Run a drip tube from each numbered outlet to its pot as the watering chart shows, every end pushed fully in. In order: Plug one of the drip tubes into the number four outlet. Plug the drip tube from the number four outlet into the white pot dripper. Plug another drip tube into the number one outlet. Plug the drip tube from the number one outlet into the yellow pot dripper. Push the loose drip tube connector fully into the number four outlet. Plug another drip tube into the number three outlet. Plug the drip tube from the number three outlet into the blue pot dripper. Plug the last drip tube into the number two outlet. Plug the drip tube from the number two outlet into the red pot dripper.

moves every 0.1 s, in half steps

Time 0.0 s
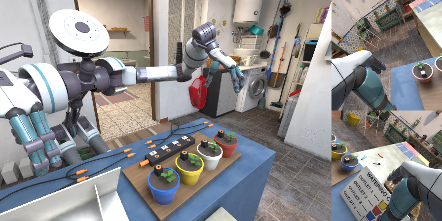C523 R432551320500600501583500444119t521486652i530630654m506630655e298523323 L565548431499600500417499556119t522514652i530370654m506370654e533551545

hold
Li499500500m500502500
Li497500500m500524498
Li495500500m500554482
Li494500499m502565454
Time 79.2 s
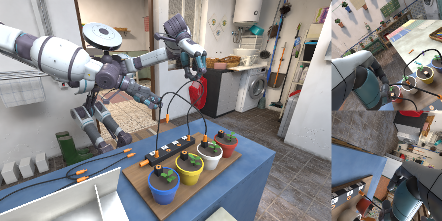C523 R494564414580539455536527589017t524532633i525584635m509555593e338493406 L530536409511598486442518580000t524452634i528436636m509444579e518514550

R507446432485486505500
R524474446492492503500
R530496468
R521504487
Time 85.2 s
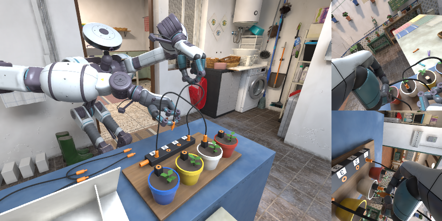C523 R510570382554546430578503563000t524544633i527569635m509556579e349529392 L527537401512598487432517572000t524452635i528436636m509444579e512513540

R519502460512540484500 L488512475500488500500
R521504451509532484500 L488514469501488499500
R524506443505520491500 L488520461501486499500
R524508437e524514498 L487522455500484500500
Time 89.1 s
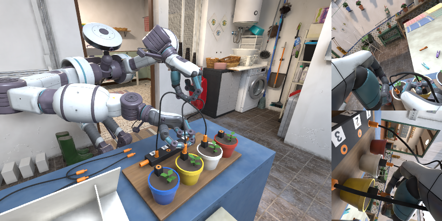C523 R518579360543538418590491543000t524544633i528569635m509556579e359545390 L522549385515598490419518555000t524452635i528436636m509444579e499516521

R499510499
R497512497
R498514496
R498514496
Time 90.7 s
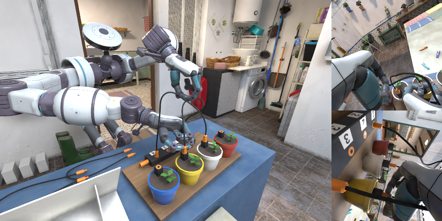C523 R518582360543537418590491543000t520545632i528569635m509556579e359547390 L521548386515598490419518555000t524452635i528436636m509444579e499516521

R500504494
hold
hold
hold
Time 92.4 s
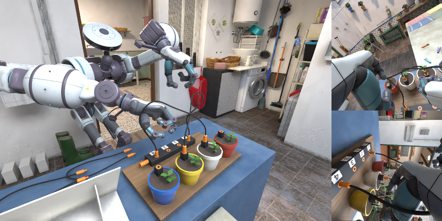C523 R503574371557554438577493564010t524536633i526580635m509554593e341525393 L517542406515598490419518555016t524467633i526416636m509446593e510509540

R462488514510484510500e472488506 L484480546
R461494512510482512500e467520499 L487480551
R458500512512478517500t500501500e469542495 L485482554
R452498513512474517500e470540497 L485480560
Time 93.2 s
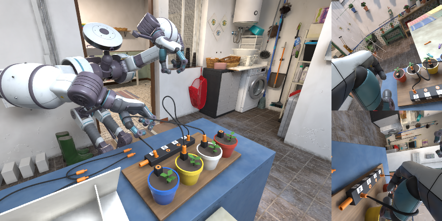C523 R484576378560574470549495587006t525541633i526580635m509554593e332533393 L510532433515598489419519555016t524468633i526416636m509446593e518502563

R418502502511458532500t499495500 L469462600e512480577
R419502501508458535500t499494500 L471464591e506478572
R421504499505460535500t499493501 L475472573
R422506498502460535500 L482480551
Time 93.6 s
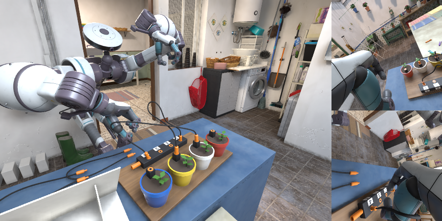C523 R470580380550586492521496598008t523539633i526580635m509554593e336533392 L506525451515598489419519555016t524468633i526416636m509446593e520499577

R421508499500460535500t501494501 L489488526
R418510499497460535500t503495500
R417512501494462536500t505496500 L494498500
R412514500491464533500t507498500
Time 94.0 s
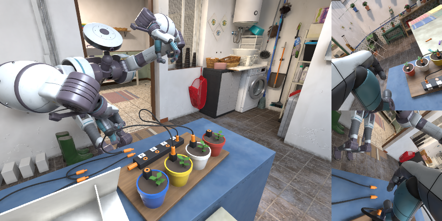C523 R455583381531595504492498600013t523533633i526580635m509554593e342530392 L505524454515598490419518555016t524468633i526416636m509446593e520498579

R418526505491462533500t502502500
R420538507488460533500t500504500
R420550509488460533500t499503500
R417560507488462530500t499502500
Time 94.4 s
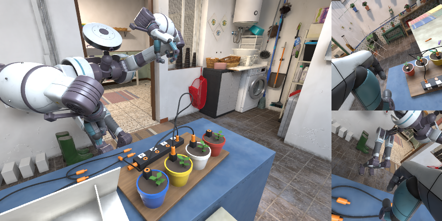C523 R439589382514599504469500595011t525536634i526580635m509554593e342529392 L504524454515598490419518555016t524468633i526416636m509446593e520498579

R425572506489472523500
R441576504492482514500
R465570502
R486550500499498504500
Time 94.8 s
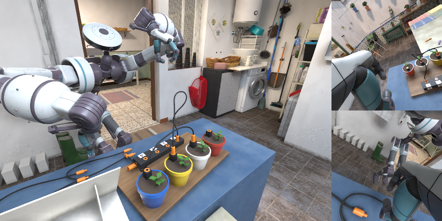C523 R425604384501600500452501588010t524537634i526580635m509554593e338533392 L504524454515598490419518555016t524468633i526416636m509446593e520498579

R499528499
hold
R500500500499500501500
hold
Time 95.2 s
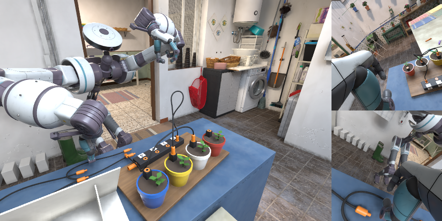C523 R425608384500600500452500588010t524537634i526580635m509554593e339533392 L504524454515598490419518555016t524468633i526416636m509446593e520498579

hold
hold
hold
R503480500t500495500i499504501
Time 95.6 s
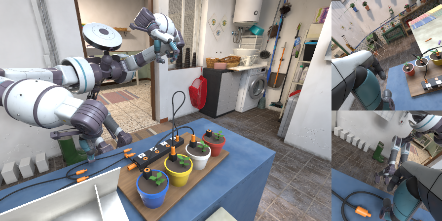C523 R425608384500600500452500588010t524537634i526580635m509554593e339533392 L504524454515598490419518555016t524468633i526416636m509446593e520498579

R506460500500502500500
R520448499499516501500
R531452499497532506500t500499500i500501500
R541464497497542509500e523490499
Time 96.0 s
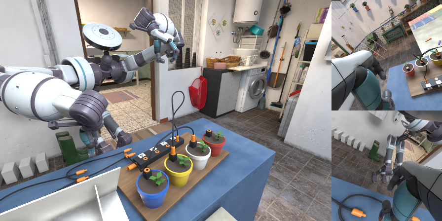C523 R428599383498600499462501592016t524532634i525584636m509554593e341530392 L504524454515598490419518555016t524468633i526416636m509446593e520498579

R544478497497546509500
R544490497499548507500
R541492497499550507500
R538496498499550507500
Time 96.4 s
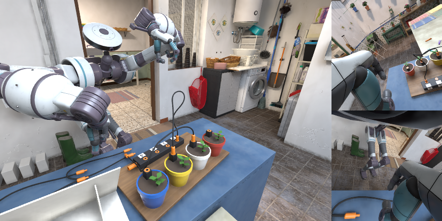C523 R437596383491600499494500600016t524532633i526584636m509554593e345529392 L504524454515598490419518555016t524468633i526416636m509446593e520498579

R538498498502550507500
R537498496502550507500
R535500495502550507500
R537498496502550507500
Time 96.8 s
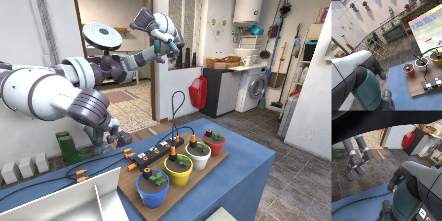C523 R444595382485599504528500596016t524532633i526584636m509554593e347528392 L504524454515598490419518555016t524468633i526416636m509446593e520498579

R537498496503550506500
R537498496504550504500
R538500495504550504500
R541502495506550505500
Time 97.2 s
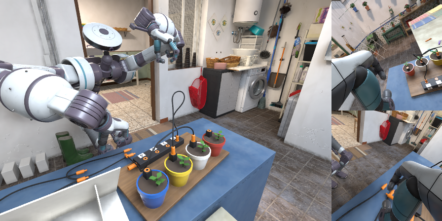C523 R451595382482598512559500581016t524532633i526584636m509554593e348527392 L504524454515598490419518555016t524468633i526416636m509446593e520498579

R545504496506548505500
R548514499504544504500
R547526503504536501500
R530538506503522500500
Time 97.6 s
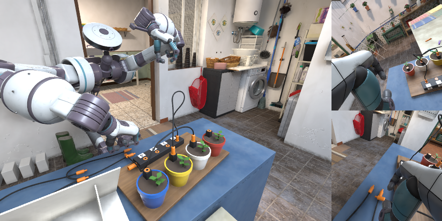C523 R461597382483596521580501560016t524532633i526584636m509554593e350527392 L504524454515598490419518555016t524468633i526416636m509446593e520498579

R513540507
R502526504
R499510501
R499502501499500499500
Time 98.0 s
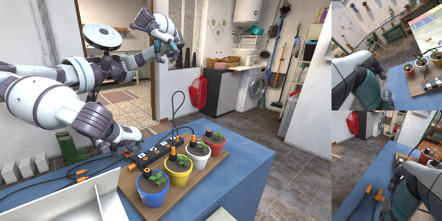C523 R463602383484596523583500556016t524532633i526584636m509554593e350529392 L504524454515598490419518555016t524468633i526416636m509446593e520498579

hold
hold
R499510501
R496522504
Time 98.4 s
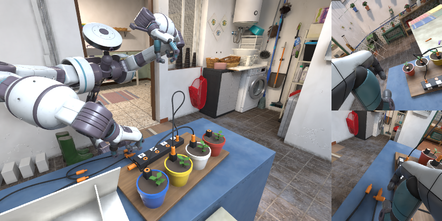C523 R463603383485596522583500556016t524532633i526584636m509554593e350529392 L504524454515598490419518555016t524468633i526416636m509446593e520498579

R495530506
R495530506t500502500i500498500
R495528506t500501500i500499500
R496524507t500505498i501495498m500500498
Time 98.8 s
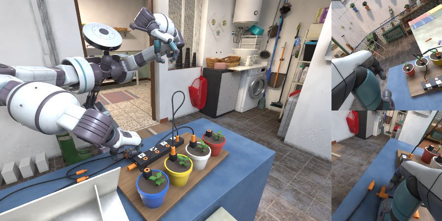C523 R461609384484596522583500556015t524533633i526583636m509554593e349531391 L504524454515598490419518555016t524468633i526416636m509446593e520498579

R499514504t500501500i500498500m499500500
R499506501i500499500
Rt500505498i501494498m500500498
Rt500499500i500499500m501500500
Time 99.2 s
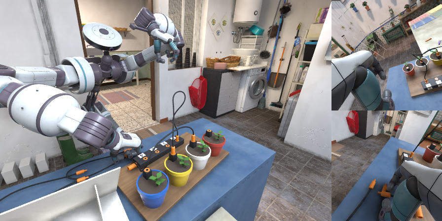C523 R461611385485596522583500556010t524536633i526579635m508554592e349532391 L504524454515598490419518555016t524468633i526416636m509446593e520498579

Rt500502501i500497501
Rt500502501i500497501m500500502
Ri501495500
Rt500504500i501495500
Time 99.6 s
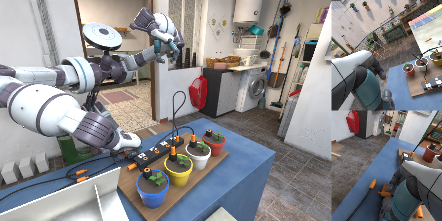C523 R461611385485596522583500556005t524539633i527575635m509554593e349532391 L504524454515598490419518555016t524468633i526416636m509446593e520498579

Rt500504500i501495500
Ri500495500
Rt500504500i500495500
Rt500504498i500496498m500500499
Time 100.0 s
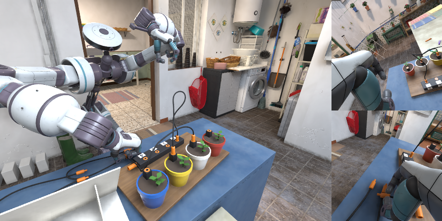C523 R461611385485596522583500556000t524542634i527570636m509554593e349532391 L504524454515598490419518555016t524468633i526416636m509446593e520498579

Rt501511494i502490493m500500496
Rt503517490i504484489
Rt503518490m500500496
Rt503519490i504482489m500500496
